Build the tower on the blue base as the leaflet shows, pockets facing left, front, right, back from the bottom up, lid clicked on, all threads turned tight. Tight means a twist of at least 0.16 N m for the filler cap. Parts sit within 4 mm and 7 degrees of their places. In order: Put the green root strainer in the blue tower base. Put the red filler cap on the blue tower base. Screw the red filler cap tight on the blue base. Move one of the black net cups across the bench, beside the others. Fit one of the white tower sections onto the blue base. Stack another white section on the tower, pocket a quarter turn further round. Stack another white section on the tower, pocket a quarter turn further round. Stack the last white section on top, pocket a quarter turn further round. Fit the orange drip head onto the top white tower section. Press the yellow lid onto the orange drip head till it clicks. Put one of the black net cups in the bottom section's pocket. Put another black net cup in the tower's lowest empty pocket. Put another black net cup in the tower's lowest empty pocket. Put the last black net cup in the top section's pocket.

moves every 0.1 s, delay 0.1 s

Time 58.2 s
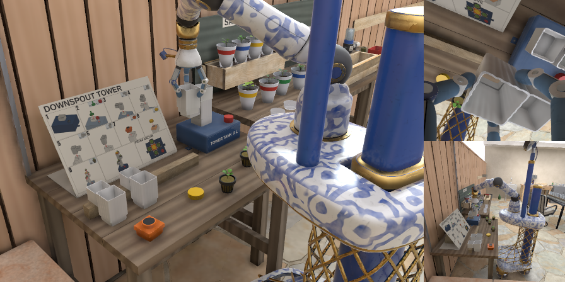C526 R482612574500600500584500555060t500465645i535518646m465518646e499524497

R509488542500542500500e496515531
R509490542500542500500e497516533
R509491542500542500500e500516534
R509493541500541500500t500518494i466487486m534487486e502516534
R509495539501539500500e504515534
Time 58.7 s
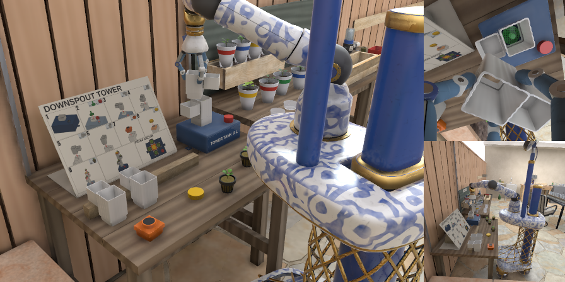C526 R487606596500600499598499482060t500465645i535518646m465519646e498532514

R508498536501537500500e505515532
R507501532500533501500e507514529
R505505523500523501500e505512521
R503507513500513500500
R501505505501506500500
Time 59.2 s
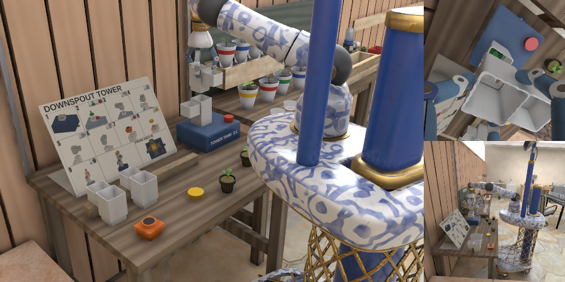C526 R491607611500600499574500433060t500465645i535518646m465519646e501540530

hold
hold
hold
Rt500517494i466488486
R500500499
R501503499
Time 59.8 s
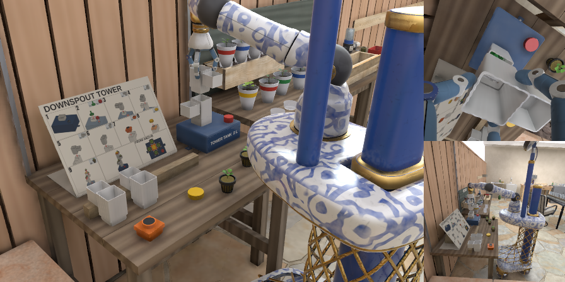C526 R491608612500600500572500431060t500465645i535519646m465519646e501541531

R501508499499500499500t500517495m534488487
R501514498
R501518498499500498500
R500518498
R500516499
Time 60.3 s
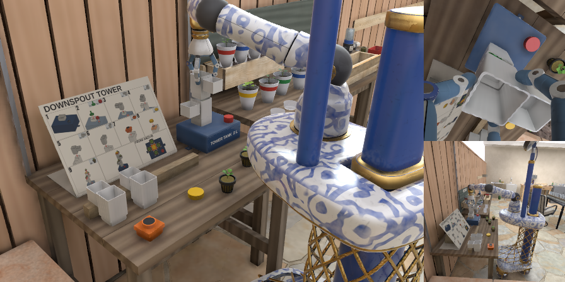C526 R491614611502600499572498431060t500465645i535519646m465519646e500543531

R500513500
R500509500
R501505500
hold
hold
